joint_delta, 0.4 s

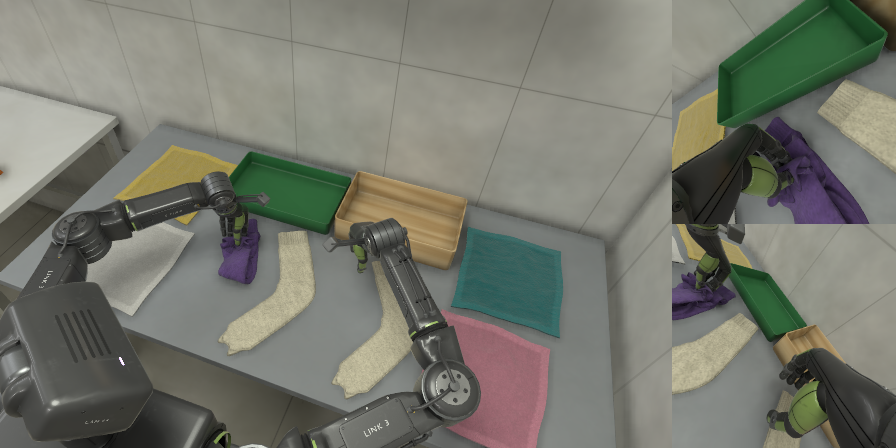R joints 95 51 -84 90 86 -63 12, 579 -224 126, 0 1 -100, 88 47 1, 46, tips 15 16 125, 21 77 125, 4 78 125, -13 78 122, -27 80 109. L joints 89 21 -86 68 -108 84 -119, 599 110 37, -32 -7 -95, -92 -23 32, 2, tips 13 -37 125, 22 -53 125, 5 -55 126, -12 -49 122, -27 -49 109. Torso joints 292. Base. Camera -68 -357 972, 64 19 -74, 32 -95 3

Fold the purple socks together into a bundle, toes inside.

R500500500500500500500499t500500500i500500500m500500500r500500500l500500500 L497500498500494494504498t507464482i497518491m500511495r500501499l500500500 B500500500
